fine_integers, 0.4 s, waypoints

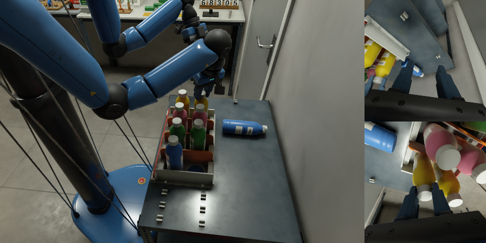R 429 81 1028, -16 25 -96, -83 -55 0, 28. L 417 299 1052, 35 -35 -87, 71 71 0, 46. Base. Camera 442 -555 1517, -9 71 -70, 99 12 -2
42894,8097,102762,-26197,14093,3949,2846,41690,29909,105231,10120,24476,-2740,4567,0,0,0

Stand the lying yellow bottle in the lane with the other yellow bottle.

42708,8302,102533,-26056,14312,3930,4646,41676,29896,105239,10120,24475,-2737,4567,8,2,0
